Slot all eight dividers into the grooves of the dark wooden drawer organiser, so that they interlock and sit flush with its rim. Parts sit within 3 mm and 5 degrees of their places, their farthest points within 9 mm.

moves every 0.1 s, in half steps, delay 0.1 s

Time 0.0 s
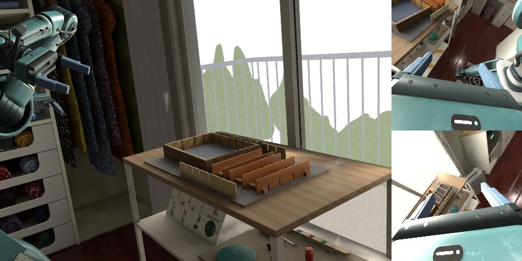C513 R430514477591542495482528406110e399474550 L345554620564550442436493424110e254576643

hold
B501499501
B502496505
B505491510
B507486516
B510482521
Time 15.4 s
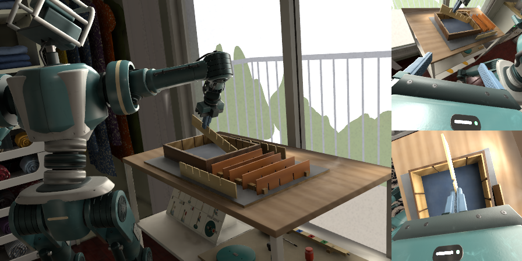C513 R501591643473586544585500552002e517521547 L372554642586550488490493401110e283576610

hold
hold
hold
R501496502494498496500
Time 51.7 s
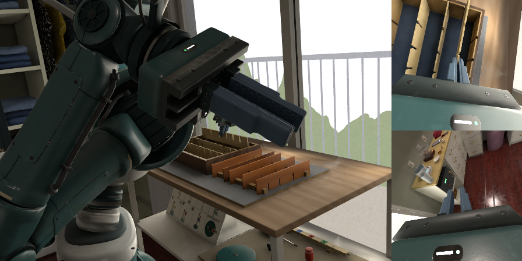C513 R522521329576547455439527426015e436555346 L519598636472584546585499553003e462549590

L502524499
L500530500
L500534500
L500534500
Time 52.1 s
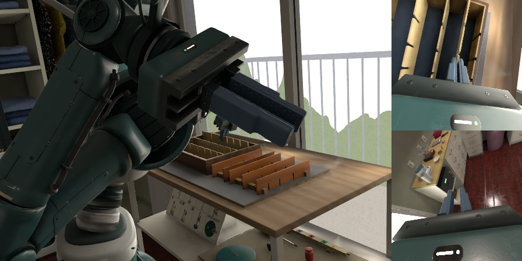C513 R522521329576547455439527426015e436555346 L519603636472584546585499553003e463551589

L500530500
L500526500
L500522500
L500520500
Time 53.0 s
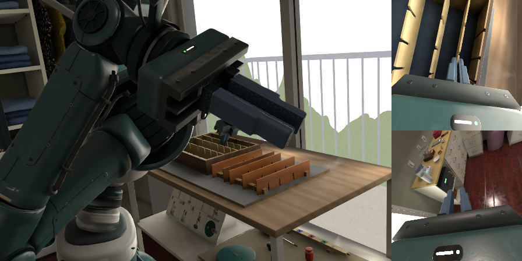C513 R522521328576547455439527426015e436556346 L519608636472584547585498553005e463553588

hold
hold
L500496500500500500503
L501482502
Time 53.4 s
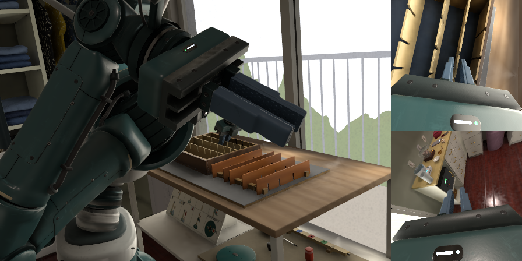C513 R522521329576547455439527426015e436555346 L519608636472584547585499553019e463553589

L502462499
L502442495500506500500
L504436485500514500500
L508448464497532499500
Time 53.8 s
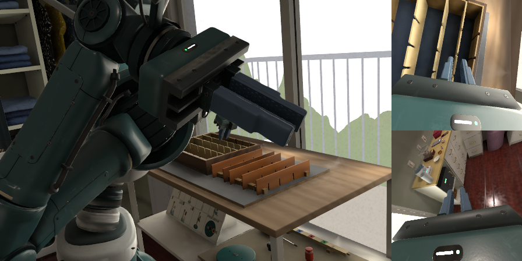C513 R523521329576547455439527426015e436555346 L519599636473584548586499551019e462550589

L515466441496548500500
L516484429496558502500
L519498425497562499500
L517506426497562499500
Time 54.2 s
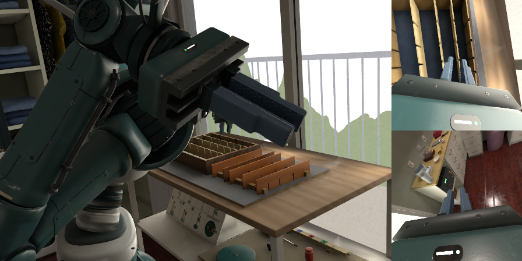C513 R522521329576547455439527426015e436555346 L522593623491585553598499518019e453547592

L516506424496562502500
L518506424496562502500
L520508423496560500500
L516508420496562500500
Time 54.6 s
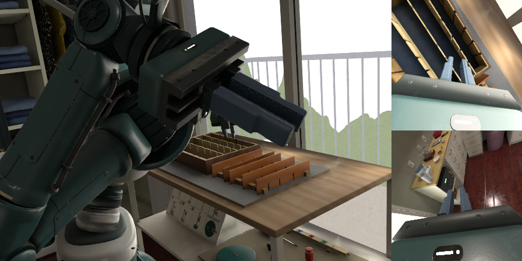C513 R523521329576547455439527426015e436555346 L526594608515585550596499473019e445544593

L516508420496562502500
L514508425496558502500
L514510430496554502500
L512510440498546501500
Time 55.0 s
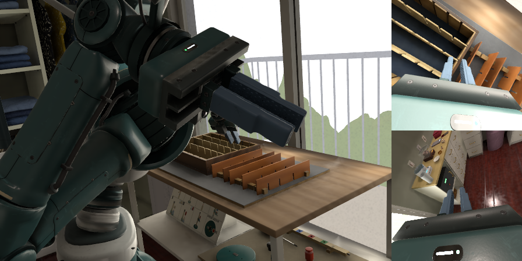C513 R523521329576547455439527426015e436555346 L529595592533586538576499435019e440542593

L510512449498538501500
L506516464498526501500
L502518479500516500500
L500512491
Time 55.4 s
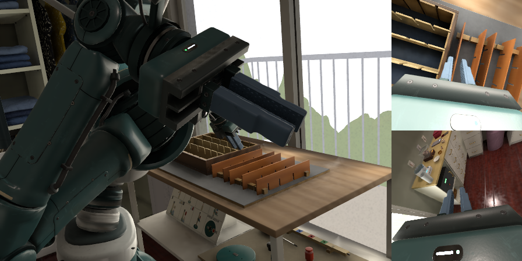C513 R522521329576547455439527426015e436555346 L531598582541587528558499419019e439542593

L501504497
L500500500498500501500
L500500500
hold
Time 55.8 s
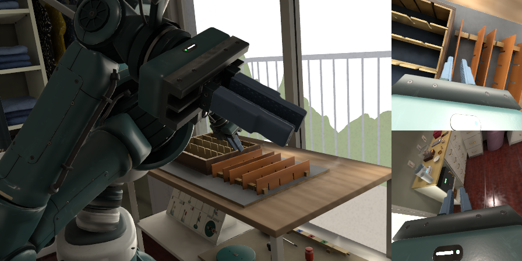C513 R523521329576547455439527426015e436555346 L531599582541587527557499418019e439542593

L500502500
L500514500
L498530501
L498538501
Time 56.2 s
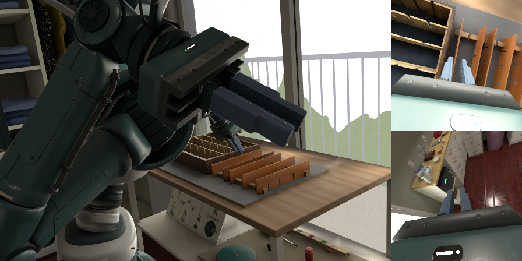C513 R522521329576547455439527426015e436555346 L531601582541587527557499418019e439543593

L498536501
L500532500e506504499
L500524500
L500512500
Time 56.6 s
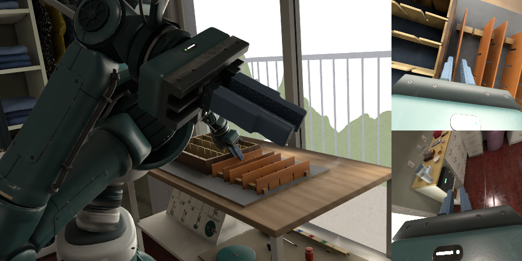C513 R522521329576547455439527426015e436555346 L531608582541587527557499418019e440545593

hold
hold
L500500500500500500481
hold
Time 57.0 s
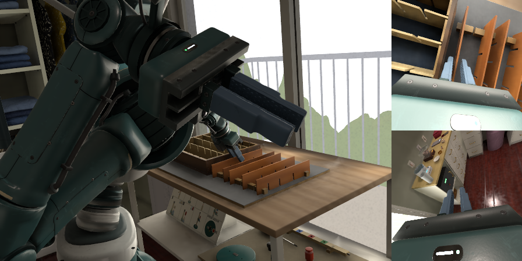C513 R522521329576547455439527426015e436555346 L531609582541587527557499418019e440545593

hold
hold
hold
hold
L502482499
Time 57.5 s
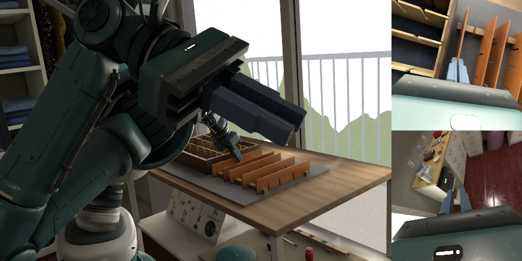C513 R522521329576547455439527426015e436555346 L531609582541587527557499418003e440545593

L502464499
L502440499500500500500
L499426503
L489418520
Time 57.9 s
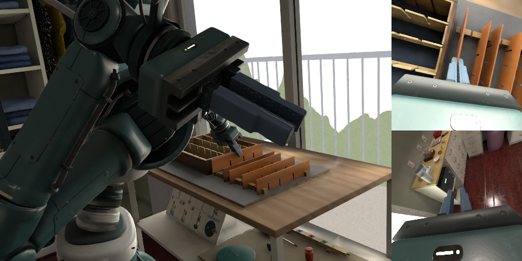C513 R522521329576547455439527426015e436555346 L531603582541587527557499418003e439543593

L479420540
L463442568
L450468589499502503500
L443490601
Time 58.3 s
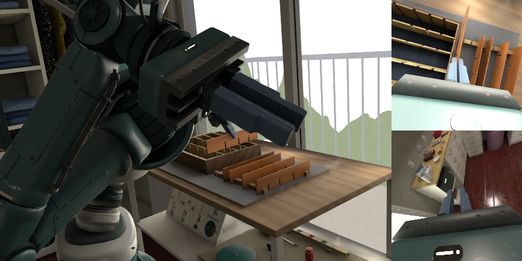C513 R523521329576547455439527426015e436555346 L527587589541587527557499418003e432535593

L441498602
L440504600500502500500
L441506602
L443506601501502502500e467482486
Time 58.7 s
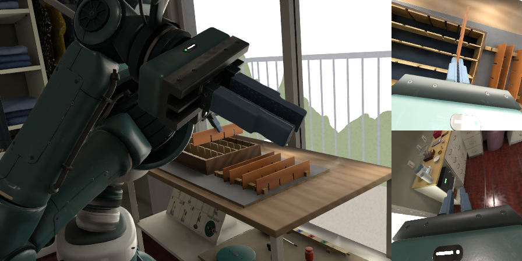C513 R523521329576547455439527426015e436555346 L514586610541587526555499417003e418525590

L442506599501502502500
L443508596501502502500
L445510591501502502500
L455514575
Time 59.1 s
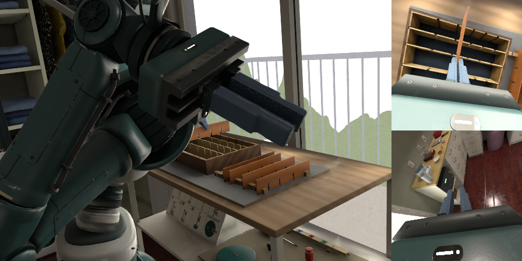C513 R522521329576547455439527426015e436555346 L502587631541588525554499416003e413522587

L464518560501502502500
L478522539
L488522521
L495514509
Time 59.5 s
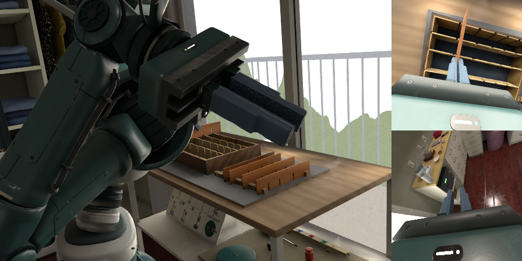C513 R522521329576547455439527426015e436555346 L495591644541588525553499415003e414522588

L499504503
hold
hold
L499502498
L499506498499500498500
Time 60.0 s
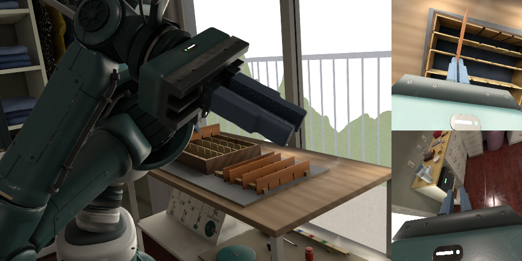C513 R523521329576547455439527426015e436555346 L494592645541588525553499415003e414523588

L500508500
L500510500
L500510500
L500510500
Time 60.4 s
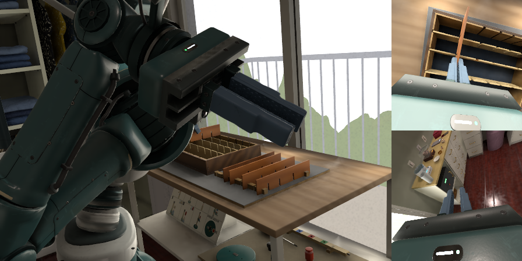C513 R522521329576547455439527426015e436555346 L494594645541588525553499415003e415523588

L503506501
L505506502
L504506500
L502510499
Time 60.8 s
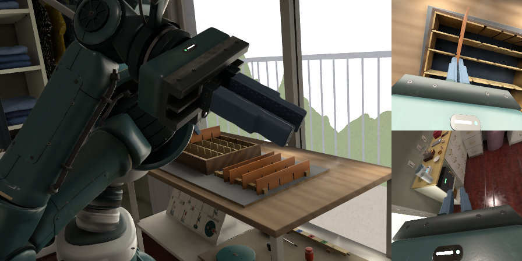C513 R522521329576547455439527426015e436555346 L495595645542587525553499415003e415523588

L497512499
L497514497499502498500
hold
hold
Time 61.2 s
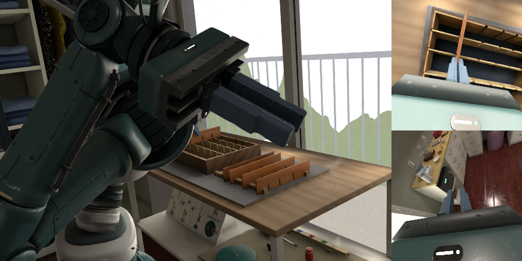C513 R522521329576547455439527426015e436555346 L494597645543587525553499415003e415523588

hold
L498510496
L498514496
L498522496
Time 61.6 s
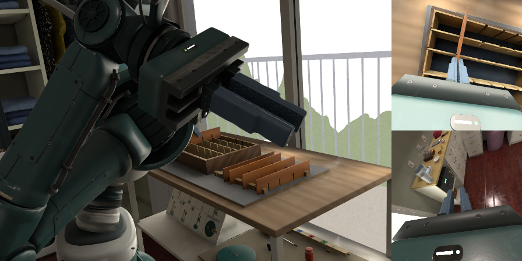C513 R522521329576547455439527426015e436555346 L494598645543586526553499415003e415523588

L499528498
L499534498
L499536498
L499536498
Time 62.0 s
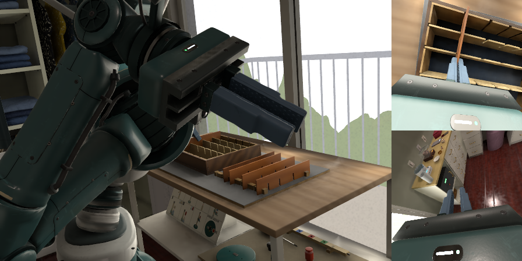C513 R522521329576547455439527426015e436555346 L494603645543587525553499415003e416525589

L497534497
L497530497
L498524496
L499524498
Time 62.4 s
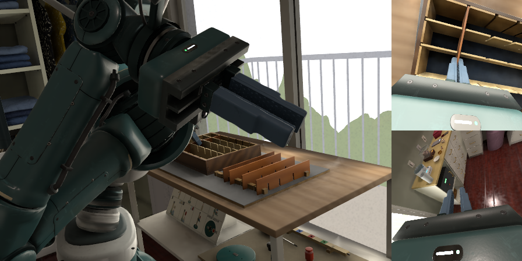C513 R522521328576548455439527426015e436555346 L494607645544586526553499415003e418526590

hold
L498524496497500503500
hold
hold
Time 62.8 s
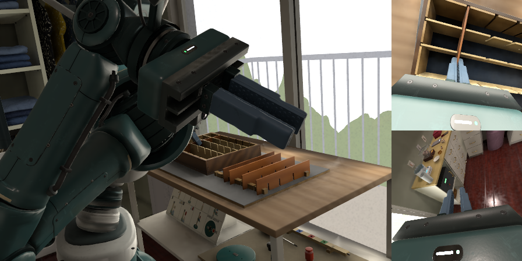C513 R522521328576548455439528426015e436555346 L494607645544586526553499415003e418526590

L498516496
L499510498497500503514
L499508498
L497506499
hold
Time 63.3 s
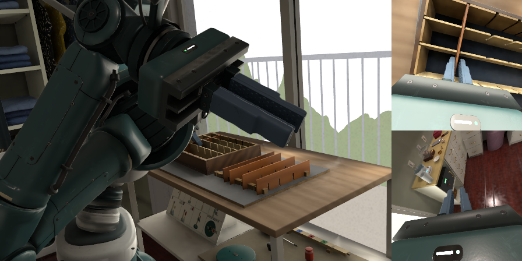C513 R522521329576547455439527426015e436556346 L494608644543587525553499415016e418526590

L500494500500500500506
L500480500
L502462499500502500500
L507444490499510503500
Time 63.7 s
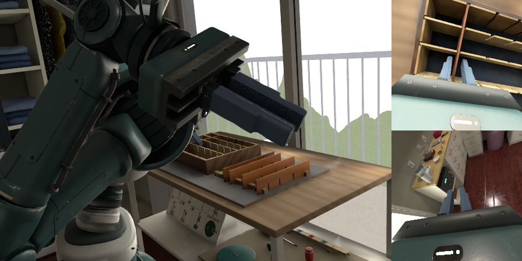C513 R523521329576547455439527426015e436555345 L494607644543587525553499415023e418526590

L514438478497522503500
L522452461496540506500
L529472447495556509500
L534488439496564511500
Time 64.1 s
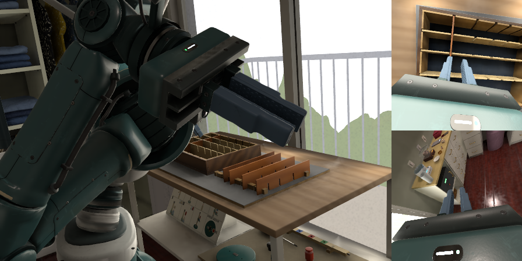C513 R522521329576547455439527426015e436555346 L497595640544588517539499408023e415523588

L535492438499566512500
L533496437499564512500
L530500440501564511500
L530502440502566510500
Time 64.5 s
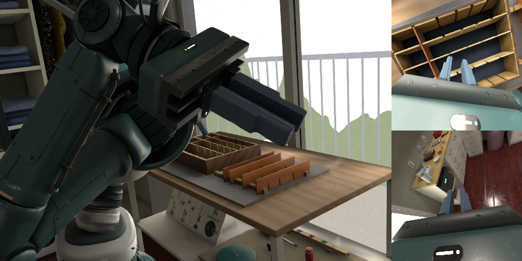C513 R522521329576547455439527426015e436555346 L503593627540592497494499400023e420527590

L530504440503566512500
L530502440505564511500
L531502442504564509500
L529504443506564508500
